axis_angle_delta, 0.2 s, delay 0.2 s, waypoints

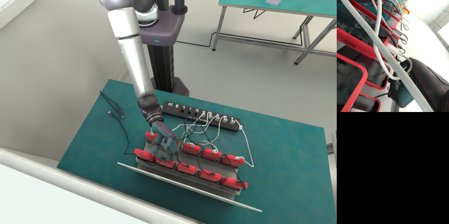R 726 301 207, 99 5 -9, -5 100 7, 1, tips 16 35 106, 18 57 109, 7 45 63, -10 43 56, -22 41 51. Base. Camera 796 372 754, -42 -18 -89, -28 96 -6

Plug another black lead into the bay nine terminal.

position: -0.1 0.0 -0.3; rotation: -0.91 0.29 -0.30 1.5; gripper: 0.0; thumb: 0.4 1.8 -1.2; index: 0.4 -1.9 -1.4; middle: 0.0 0.0 0.0; ring: 0.0 0.0 -0.1; little: 0.1 -0.1 0.0
base: 0.0 0.0 0.0
